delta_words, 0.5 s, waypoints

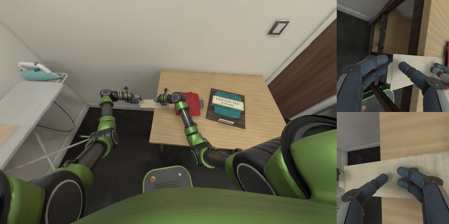R -66 742 545, -27 86 43, 95 31 -2, 16, tips 0 -17 145, 12 16 146, -12 15 145. L -235 744 565, 52 79 33, 84 -55 -2, 20, tips 0 19 146, 12 -17 146, -12 -18 146. Base. Camera 767, 0 85 52, 100 0 0

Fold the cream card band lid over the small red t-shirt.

R left 1 down 2 tipaway 0 open 2t500500500i500501500m500504503 L right 11 up 11 open 1t500501500i500500500m500500500 B500500500
